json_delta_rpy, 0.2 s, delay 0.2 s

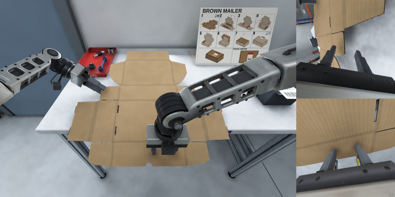R 302 -50 796, 0 0 -100, 1 -100 0, 53. L 546 204 849, -13 -78 -61, 46 50 -73, 53. Base. Head 0 45. Camera 121 0 1221, 70 0 -71, 0 -100 0

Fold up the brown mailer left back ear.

{"left": {"position": {"x": -4.1, "y": -19.9, "z": 6.1}}}
